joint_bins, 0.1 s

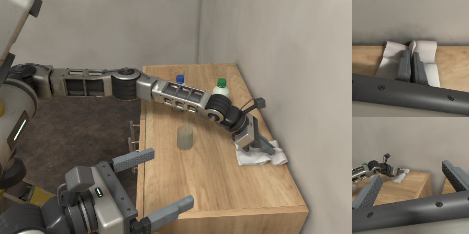R joints 34 43 14 135 -115 72 12, 447 -241 250, 88 47 -7, 47 -88 1, 110. L joints 87 4 -86 35 -116 41 28, 762 53 17, 76 -18 -62, -23 -97 0, 5. Torso joints 216. Camera 443 -560 610, 5 80 -60, 100 -7 0

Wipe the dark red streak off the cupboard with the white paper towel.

128 128 128 128 128 128 128 255 127 125 128 127 128 125 128 11 128
